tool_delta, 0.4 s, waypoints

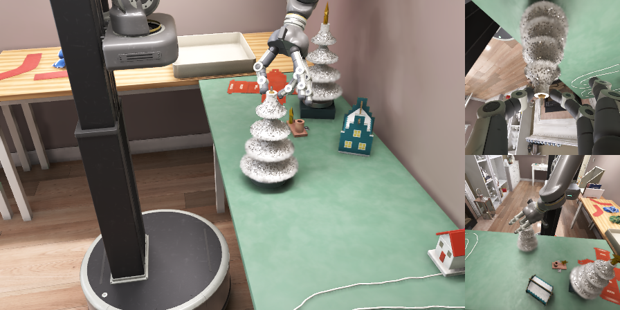R 106 497 1076, -32 79 -53, 85 0 -52, 30, tips 0 -29 176, 30 96 176, 0 25 178, -30 94 177. Camera 793, -1 55 83, 100 2 0

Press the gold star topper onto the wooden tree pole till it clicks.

R513498459502506516512t500495500i500523486m500506500r500527483
